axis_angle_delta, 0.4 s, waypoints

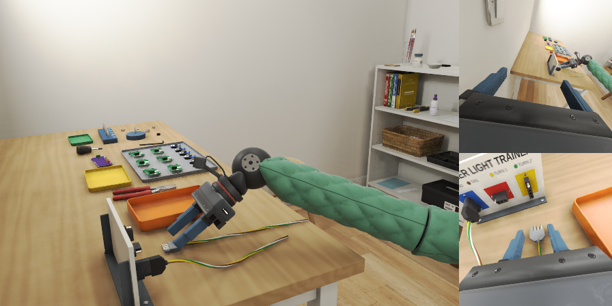R 747 -547 829, 72 39 -58, 48 -88 0, 47. L 710 74 1055, 51 -83 -22, -84 -53 4, 110. Camera 520 161 1233, 15 -94 -30, -99 -15 -3

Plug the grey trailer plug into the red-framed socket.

right position: 0.3 0.2 -1.4; rotation: -0.80 -0.45 -0.39 0.1
left position: -0.1 0.0 0.0; rotation: -0.60 -0.79 0.14 0.1
